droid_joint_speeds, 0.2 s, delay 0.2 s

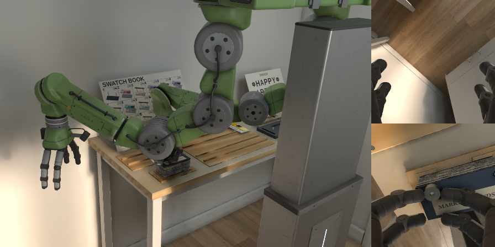R joints -43 7 39 52 139 125 -77, 412 134 50, -7 2 -100, -23 -97 0, 19, tips 18 -17 131, 18 17 130, -18 18 130, -18 -18 131. L joints 46 0 44 73 107 163 17, 381 510 144, 0 0 -100, -72 69 0, 126, tips 18 72 147, 18 -72 147, -18 -71 147, -18 71 147. Torso joints 766. Base. Camera -583 791 711, 74 -55 -39, -59 -81 4

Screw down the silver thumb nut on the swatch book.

[0.00, 0.00, 0.00, 0.00, 0.00, 0.00, 0.00, 0.87, 0.000, -0.013, 0.001, 0.000, 0.017, -0.002, 0.000, -0.016, 0.000, 0.000, 0.016, 0.000, 0.00, 0.00, 0.00, 0.00, 0.00, 0.00, 0.00, 0.00, 0.000, 0.000, 0.000, 0.000, 0.000, 0.000, 0.000, 0.000, 0.000, 0.000, 0.000, 0.000, 0.000, 0.000, 0.000, 0.00]
